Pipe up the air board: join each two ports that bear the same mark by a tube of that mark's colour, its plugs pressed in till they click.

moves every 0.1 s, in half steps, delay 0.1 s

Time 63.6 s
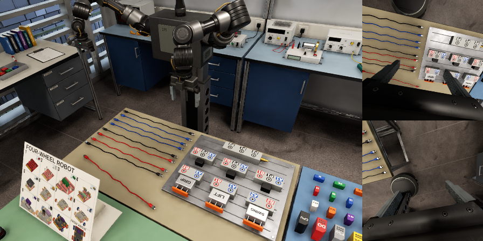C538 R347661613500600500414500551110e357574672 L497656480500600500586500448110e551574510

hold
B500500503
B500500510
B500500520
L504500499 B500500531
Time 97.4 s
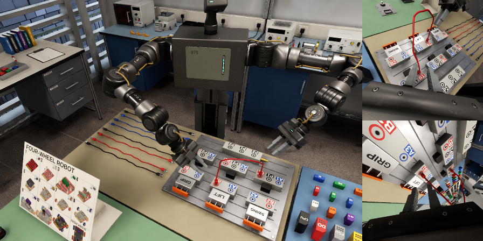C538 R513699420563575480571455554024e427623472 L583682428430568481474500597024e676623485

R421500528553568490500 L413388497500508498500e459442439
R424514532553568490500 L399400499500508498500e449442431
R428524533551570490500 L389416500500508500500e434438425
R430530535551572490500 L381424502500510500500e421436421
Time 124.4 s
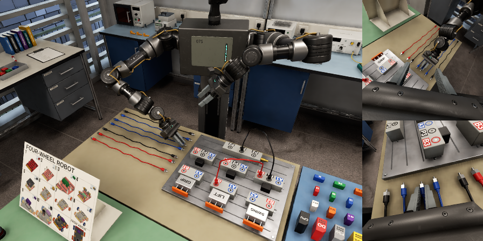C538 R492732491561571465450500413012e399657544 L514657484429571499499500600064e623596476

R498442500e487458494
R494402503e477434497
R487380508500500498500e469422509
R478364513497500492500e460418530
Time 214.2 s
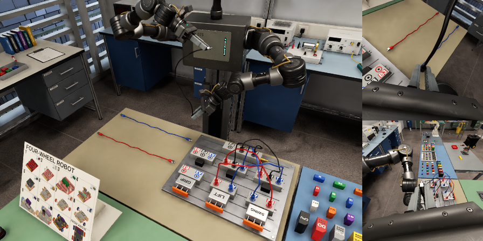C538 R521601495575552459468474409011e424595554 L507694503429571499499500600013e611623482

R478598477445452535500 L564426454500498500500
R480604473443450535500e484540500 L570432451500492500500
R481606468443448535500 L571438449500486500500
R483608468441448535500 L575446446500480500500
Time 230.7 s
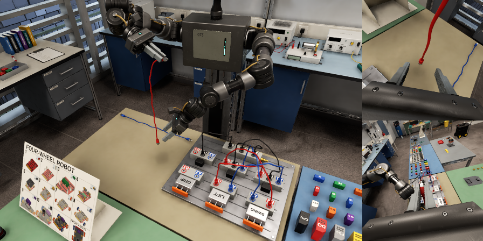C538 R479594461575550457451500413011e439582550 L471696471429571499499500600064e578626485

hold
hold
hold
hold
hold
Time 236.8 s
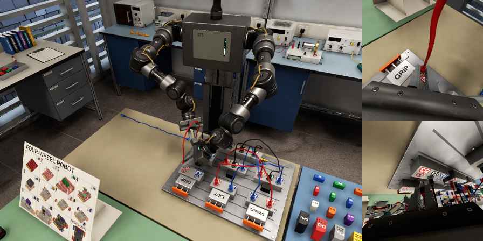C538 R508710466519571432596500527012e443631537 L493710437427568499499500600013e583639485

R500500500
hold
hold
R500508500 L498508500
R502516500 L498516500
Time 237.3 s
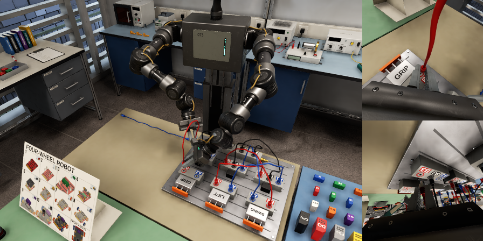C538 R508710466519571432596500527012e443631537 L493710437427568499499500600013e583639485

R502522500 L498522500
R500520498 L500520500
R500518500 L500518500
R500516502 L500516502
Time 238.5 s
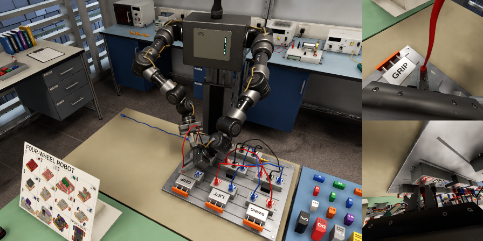C538 R508717466519570431596501527012e444637537 L493717437428569498500502600013e576645488

R495550497
hold
L501548494503498491500
hold
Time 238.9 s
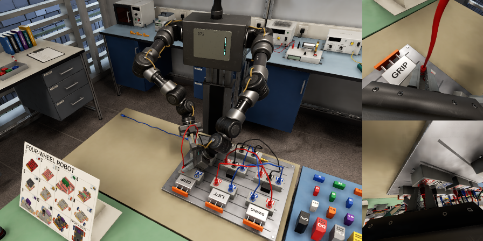C538 R508718466519570432596500527012e444638537 L493718437428570499500501600013e576646488

hold
hold
hold
hold
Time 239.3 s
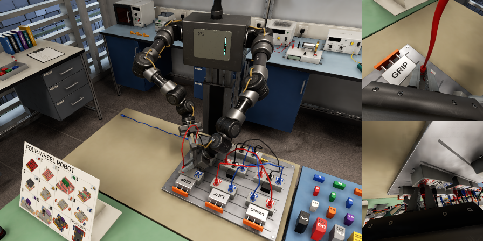C538 R508718466519570432596500527012e444638537 L493718437428569499499501600013e576646488

R497528496508498501500 L501532496503498495500
R498516498506498501500 L499518496502498498500
R500506500502498500500 L500506498502500500500
R500496500500500500500 L500496500502500502500
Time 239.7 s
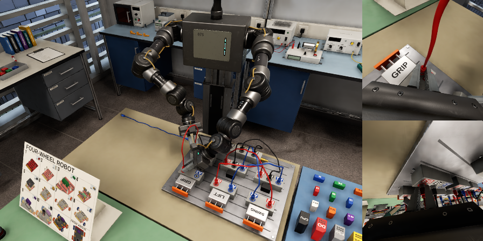C538 R508718466519571432596500527012e444638537 L493718437428569499499501600013e578645487

R500494500 L500494500
L500492500
R500492500
hold
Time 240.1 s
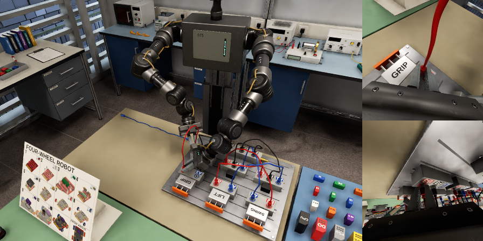C538 R508718466519571433596500527012e443637537 L493718437427569500499500600013e580644487

hold
R500494500498500498512 L500494500498500502511
Re500494500
L500496500
R501502504
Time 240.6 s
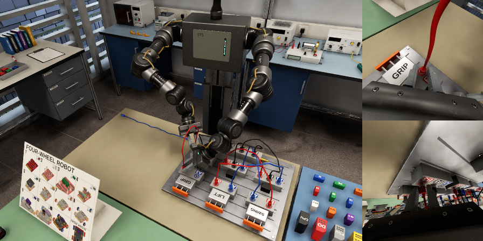C538 R508717466519571432596499527024e443636537 L493717437427568499499501600024e580644487

hold
R500504500
hold
hold
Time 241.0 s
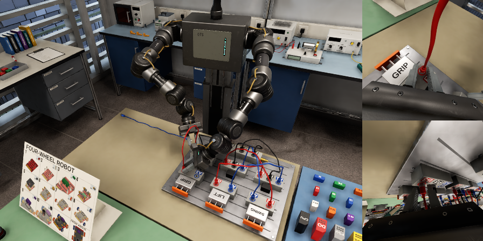C538 R508718466520571432596499527024e444636537 L493718437427568499499500600024e580644487

hold
hold
hold
R500502500 L500502500
L498502500
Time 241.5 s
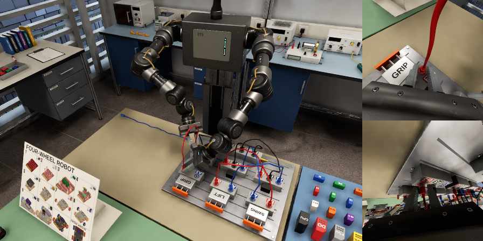C538 R508718466520571432596499527024e444636537 L493718437427568499499500600024e580644487

R500502502
hold
hold
hold
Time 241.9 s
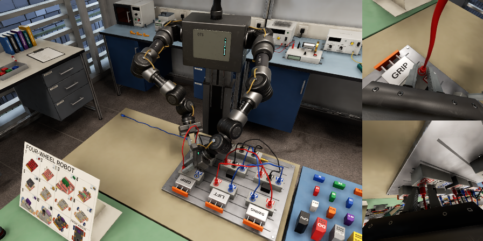C538 R508718466520571432596499527024e444636537 L493718437427568499499500600024e580644487

R500498502500502500500 L502500502
R499494504501504496500 L504496501
R498484512506512487500 L512486500
R495474519513520476500 L524470498
R494458527519530465500 L536442495
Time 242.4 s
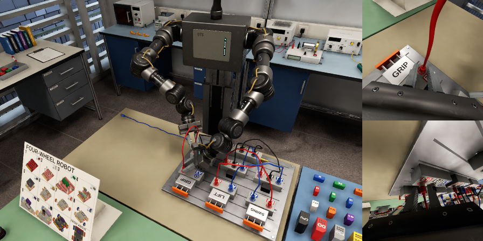C538 R507716468520571433597494522024e442636538 L494717437427568499499500600024e581644486

R491444534526540456500 L545412491500500498500
R487430536531550449500 L547386491
R485424537536554444500e461470520 L545368493
R481422535538558446500e462466518 L540358498
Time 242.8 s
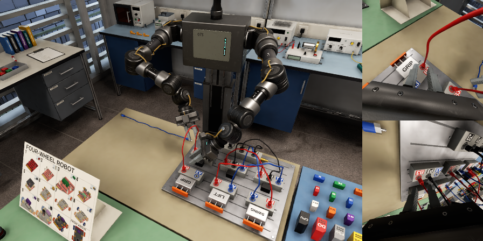C538 R505705474525575439592463491024e435634541 L503699435427569498499501600024e593632483

R478426540540560445500e459462520 L537354505
R473444553541560447500e458478529 L536356521502500498500
R471466563543562451500 L538360539502500498504
R476502568544562453500 L540376567
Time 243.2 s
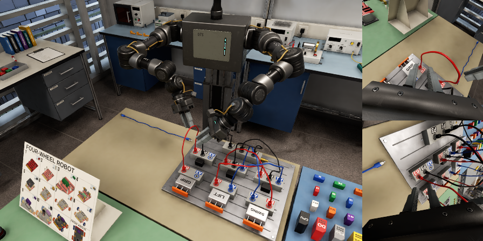C538 R501692483531580449562442447024e427628546 L510671437428569498498501600024e605613483

R484532567546564455500 L546398592502502498514
R495554559546564457500 L549430614
R501564550546564459500 L552456630500502498509
R506572542547564463500 L549488638e588486533
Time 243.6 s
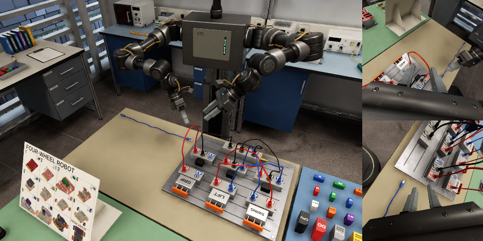C538 R498698495536584459514452414024e420634552 L519653455429570499499501600045e622599487

R507574533547564465500e501556510 L545504639502500498510e575494531
R508570523546560469500 L535520628e556502524
R506558511543554473500 L525524610502502500507e539506514
R505544503534542481500 L510528579
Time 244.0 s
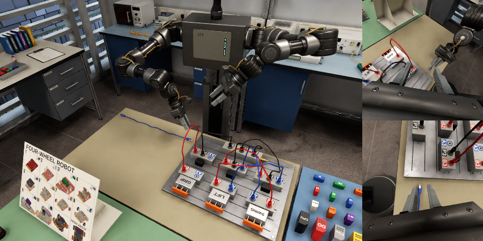C538 R500712501541586469468482407024e419645554 L527654481429571498498501600063e637597493

R502530500524530486500 L500524551
R500516498513518492500 L496516525
R498506500508510497500
R500500500
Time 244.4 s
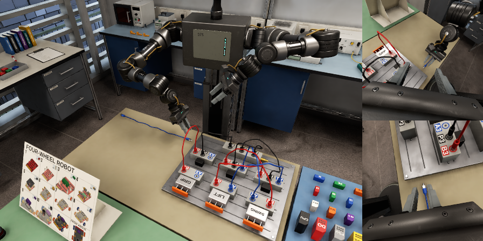C538 R500717501543586474450499414024e421651555 L528658490429571499499500600064e639599493

R502500500500500500500
hold
hold
hold
R498500502
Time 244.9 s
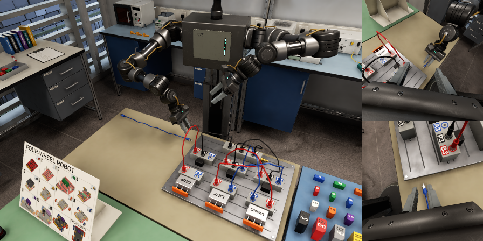C538 R500718501543587474449500414024e421651555 L528658490429571499499500600064e639599493

hold
hold
L500498500
hold
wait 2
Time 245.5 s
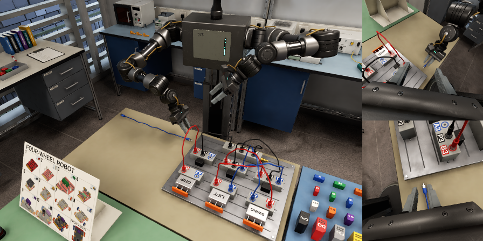C538 R500718501543587474449500414024e421651555 L528658490429571499499500600064e639599493

R500510500497500494500
R502522500495500491500
R500538500491500483500
R498546498487500478500
R498552498486500474500
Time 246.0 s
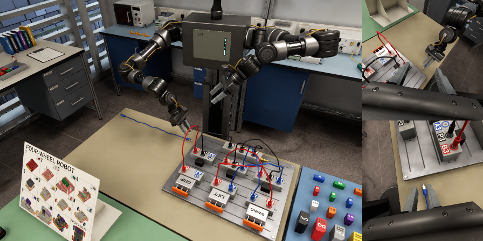C538 R501721501548583472449500414024e420655558 L528658490429571499499500600064e639599493

R498546498486500476500
R500534500489500483500
R498524500493500491500
R500512500
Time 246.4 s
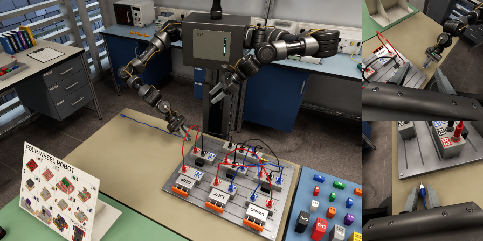C538 R500730501560572465449500414024e417667568 L528658490429571499499500600064e639599493

R500506500
hold
R500500500500500500476
hold
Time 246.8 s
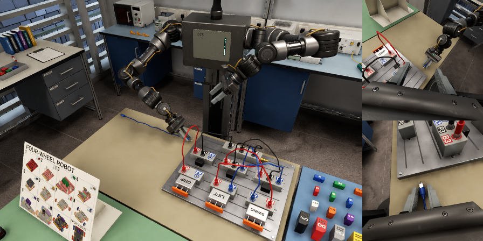C538 R500732501561571464450500414024e416669570 L528658490429571499499500600064e639599493

hold
hold
hold
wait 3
R500472500
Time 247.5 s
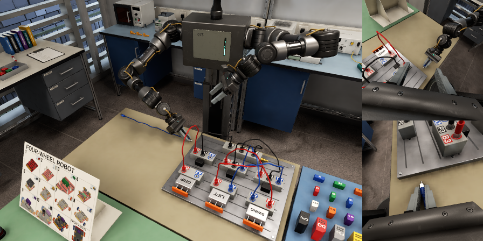C538 R500732501561571464450500414012e416669570 L528658490429571499499500600064e639599493

R498440500
R494404503500500498500
R493384507499500496500e467434495
R485364510497500492500
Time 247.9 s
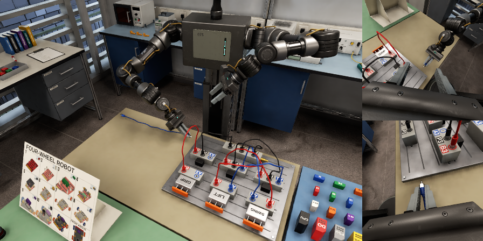C538 R500722501561571464449500414012e414664569 L528658489429571499499500600064e639599493

R480354513494498489500
R474352518492498485500
R470350519489498483500
R469350521489498481500
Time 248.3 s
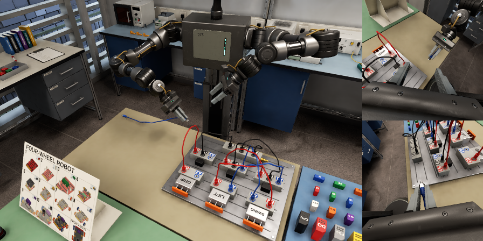C538 R496695503565565462450500414012e406650572 L528658489429571499499500600064e639599493

R470350519491498481500e458432543
R472352518491498483500
R474350516492498485500 L500500502
R478350513495498491500 L495500505
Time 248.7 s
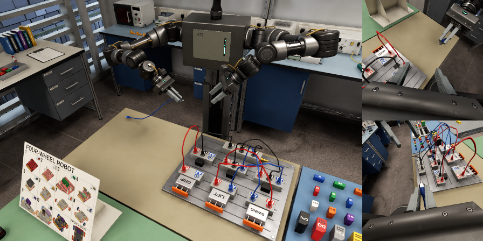C538 R490666507573555458450500413012e397638580 L528658490429571499499500600064e639599493

R483356511497498494500 L485500508
R491370505 L470500519
R496388503 L455500527
R498410500 L444500533
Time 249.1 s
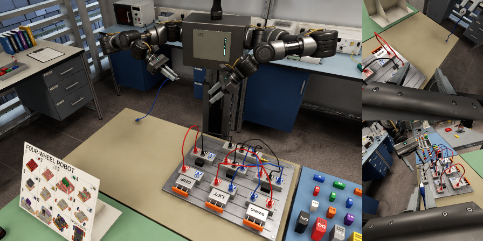C538 R487638509575550457451500413012e395624583 L525658491429571499499500600064e636599492

R500424500e507450493 L437500536
R504442497e507458493 L437502540
R509452495 L437508540
R517462491 L441526537e423498485
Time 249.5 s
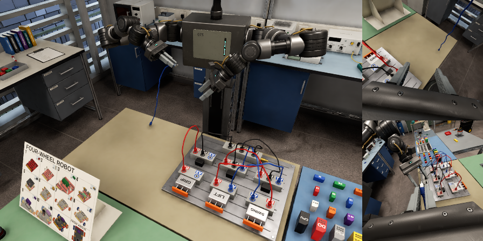C538 R487623509575550458451500413012e396614581 L514658498429571499499500600064e623596489

R528466484 L445544535
R537470478 L457564527
R545472473 L470576519
R550470470 L485582508
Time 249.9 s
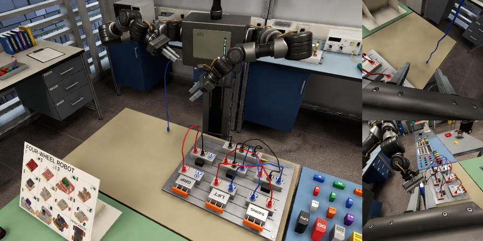C538 R491616507576550458451500413012e400609576 L503665505429571499499500600064e609598486

R558468469 L496582503
R564464466 L502582500
R563456464 L502582500e497562492
R554446470 L502576500e495560495
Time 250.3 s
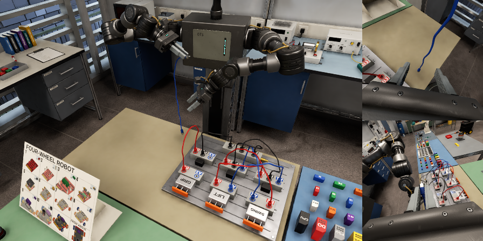C538 R502610500576550458451500413012e408604566 L501681506429571500500500600064e605612483

R539436478 L500568502
R521436489 L500548502
R508446499 L500530502
R502466502
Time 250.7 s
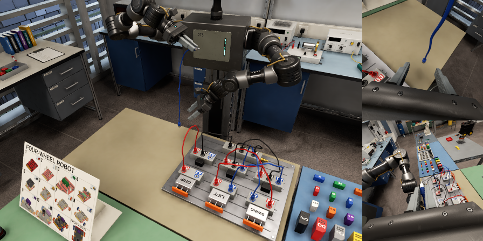C538 R510599495575550458451500413012e417595560 L501695506429571500499500600064e604623482

hold
hold
hold
L500500500
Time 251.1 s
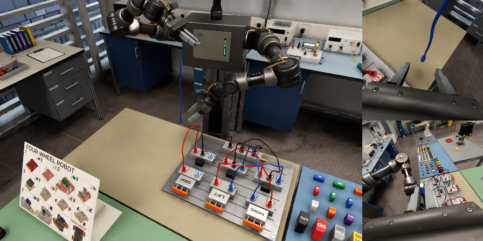C538 R510594495575550458451500413012e418592560 L501696506429571499499500600064e604625482

hold
hold
hold
hold
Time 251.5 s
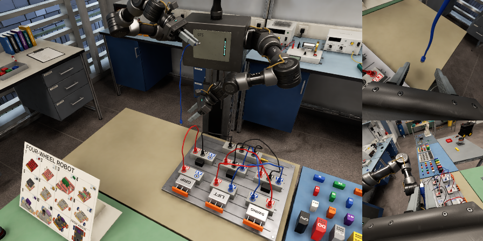C538 R510594495575550458451500413012e418592560 L501696506429571499499500600064e604625482

L496502501500500500493
L492506499500500500486
L482514501
L476520500500500500484
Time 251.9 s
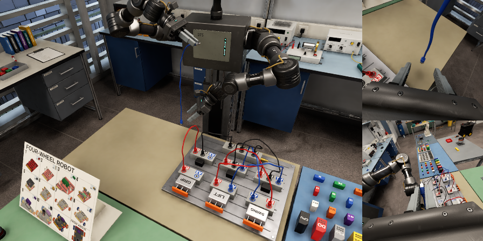C538 R510594495575550458451500413012e418592560 L500697506429571499499500600051e604625482

L470524500
L470526500500500500493
L470526500
L472524500500498500493
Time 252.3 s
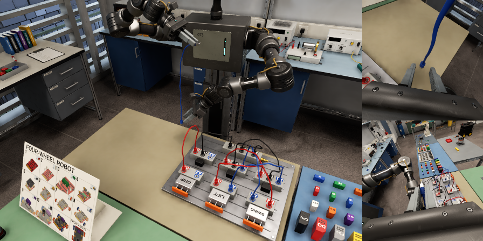C538 R510594495575550458451500413012e418592560 L494702506429571500499500600035e598629482

L476520500
L480514501
hold
hold
